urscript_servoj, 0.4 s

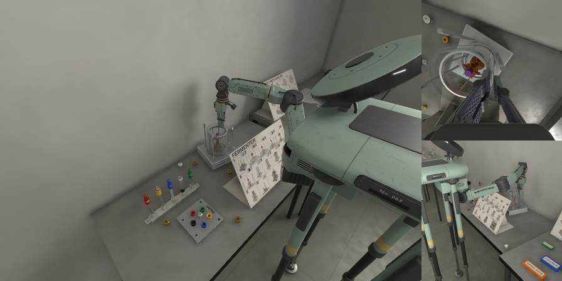R joints 58 110 -83 88 112 -96 13, 752 -101 211, -1 4 -100, 32 -95 -4, 6. Torso joints 614. Base. Camera 31 601 862, 61 -51 -61, -67 -74 -4
servoj([1.0206, 1.9253, -1.4553, 1.5286, 1.9596, -1.6770, 0.2305])
rq_move(242)
set_torso([0.614])
set_base([0.000, 0.000, 0.0000])

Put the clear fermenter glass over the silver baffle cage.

servoj([1.0241, 1.9159, -1.4557, 1.5322, 1.9578, -1.6743, 0.2299])
rq_move(255)
set_base([0.000, 0.000, -0.0002])
